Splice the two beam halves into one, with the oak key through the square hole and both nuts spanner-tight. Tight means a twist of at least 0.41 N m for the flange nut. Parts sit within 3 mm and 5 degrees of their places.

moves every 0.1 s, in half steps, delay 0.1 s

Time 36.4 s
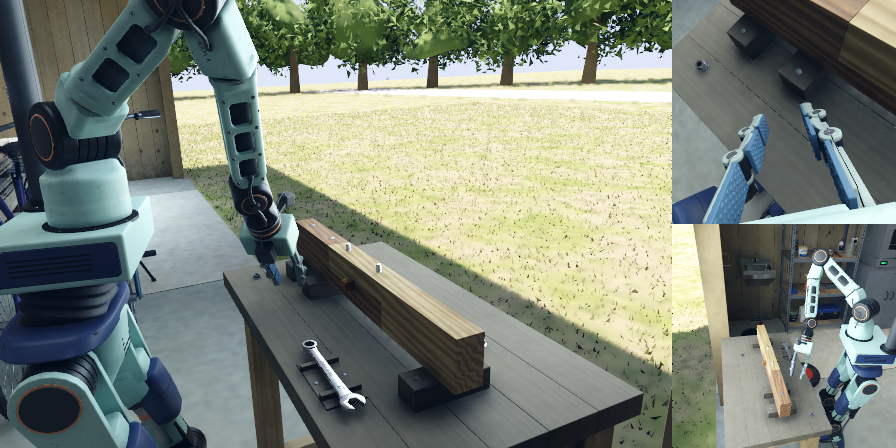C517 R466606503510581558598501482042e457475416

B488527567
B490525561
B492521550
B494515537
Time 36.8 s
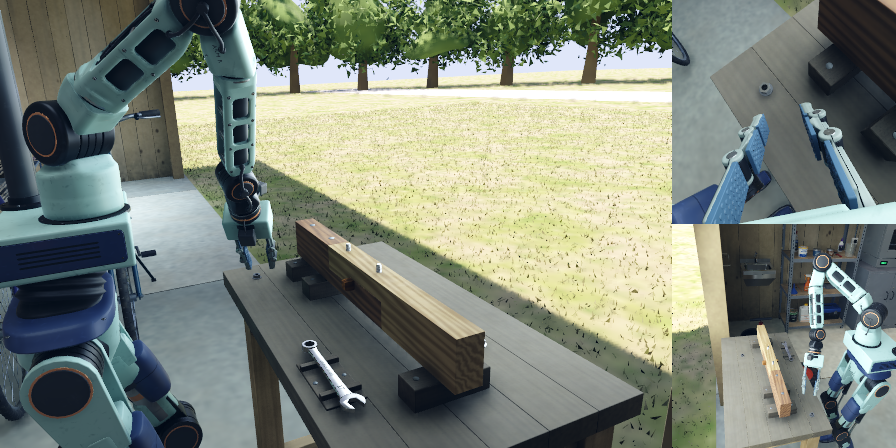C517 R447606528499581559600501502042e455474442

B496508521
hold
hold
hold
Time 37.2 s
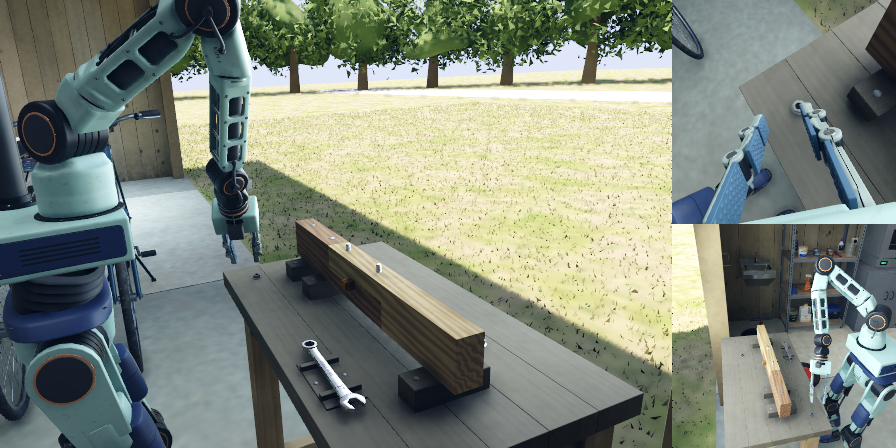C517 R438606537494581558600500509042e453474451

hold
hold
R506516513500500500490
R512532525
